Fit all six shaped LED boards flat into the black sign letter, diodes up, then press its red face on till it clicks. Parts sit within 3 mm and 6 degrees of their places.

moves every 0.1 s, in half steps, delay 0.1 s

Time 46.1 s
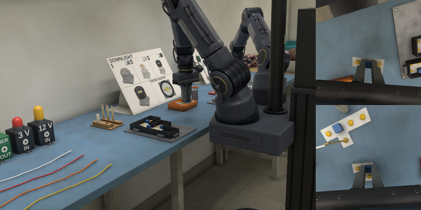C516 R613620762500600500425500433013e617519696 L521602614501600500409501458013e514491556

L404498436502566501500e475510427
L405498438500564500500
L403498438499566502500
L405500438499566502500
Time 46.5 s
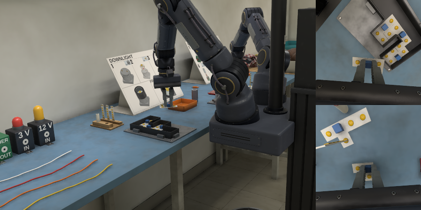C516 R613620762500600500425500433013e618519696 L500601601501600500400501506013e510493541

L405500438499566502500
L405504438500566500500
L417520446500558500500
L428536453502550501500
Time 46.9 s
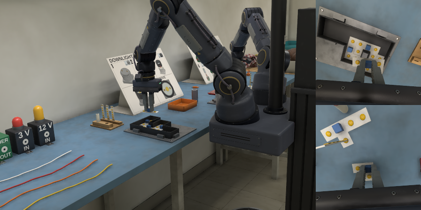C516 R613620762500600500425500433013e618519696 L481603588501600500413501550013e506496532

L454542471501532502500
L481540486499514502500
L499524498
hold
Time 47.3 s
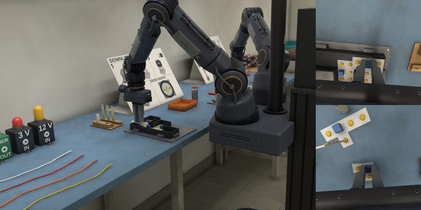C516 R613620762500600500425500433013e618519696 L474611584500600500422500562013e501501532

hold
hold
hold
L500500500500502500500
L500502500
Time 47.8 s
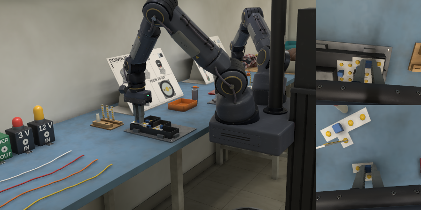C516 R613620762500600500425500433013e618519696 L474611584500600500422500563013e501501532

L500506500
L501510498
L502510499
L502510499
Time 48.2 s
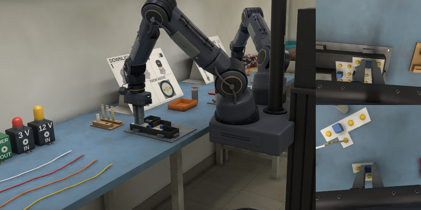C516 R613620762500600500425500433013e618519696 L474613584500600500422500563013e500502532

L501510498
L501510498
L501510498
L501510498
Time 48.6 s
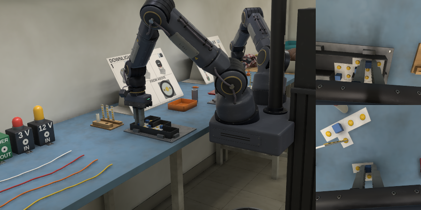C516 R613620762500600500425500433013e618519696 L475615584500600500422500563013e499503533

L501510498
L501510498
hold
L500502500
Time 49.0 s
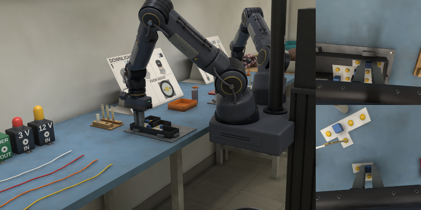C516 R613620762500600500425500433013e618519696 L474618584500600500422500563013e498504533

hold
L501500498
L501500498
hold
L501500498500500500510
L501500498500500500505
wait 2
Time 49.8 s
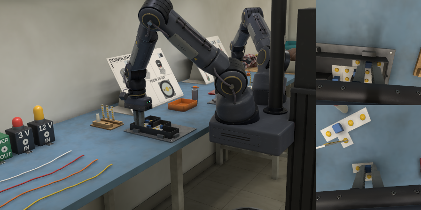C516 R613620762500600500425500433013e618519696 L474618585500600500422500563015e498504534

R501494498 L501496498
R501470498 L501474498
R501440498 L499448498
R502410499 L491426487e535472470
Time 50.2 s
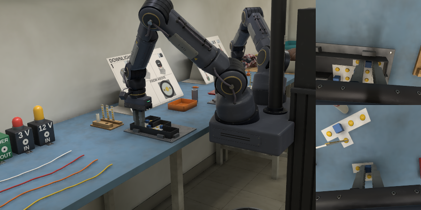C516 R613616762500600500425500433013e618515694 L474614585500600500422500563018e501501532

R500398494 L478422473
R490396476500494500500 L457432453
R477406456500488500500 L440446440
R461438431498482499500 L434458432
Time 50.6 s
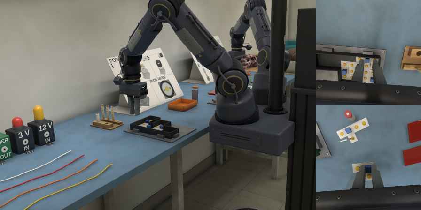C516 R611595759500600501427500431013e619504685 L468599577500600500422500563018e508497525

R450466411498478499500 L432462429
R448488405500476500500 L432462429
R446496402500476500500 L432462429
R446498402500476500500 L440464433
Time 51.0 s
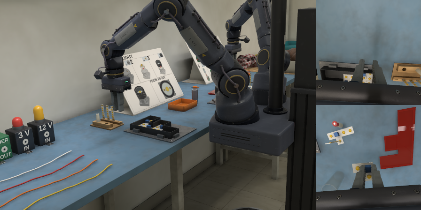C516 R601589740500600501440500420013e621493672 L453591563500600500422500563018e510497521

R445498400498474499500 L444468441500500500500
R446498402498474499500 L458476455
R444500402500474500500 L471482469
R448500403499476502500 L487490486
